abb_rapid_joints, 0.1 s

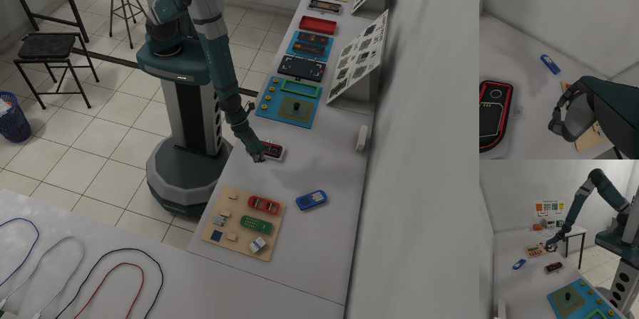R joints -58 41 119 -18 4, 328 455 854, -3 4 -100, 59 81 2, 3, tips 18 33 106, 19 59 108, 6 44 68. Torso joints 661. Base. Camera 1075 640 1863, -57 -19 -80, -32 95 1
MoveAbsJ [-57.6,40.6,118.8,-17.6,4.3], vmax, fine, tool0;
g_MoveTo 3.4;
Set_thumb [17.9,32.8,106.4];
Set_index [18.6,58.9,108.1];
Set_middle [6.3,43.6,68.0];
Set_torso [661.3];
Set_base [0.0,0.0,0.0];

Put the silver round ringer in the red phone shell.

MoveAbsJ [-63.7,39.9,119.6,-17.7,4.4], vmax, fine, tool0;
g_MoveTo 0.0;
Set_thumb [17.5,34.7,105.2];
Set_index [18.6,54.9,106.1];
Set_middle [6.3,43.6,67.0];
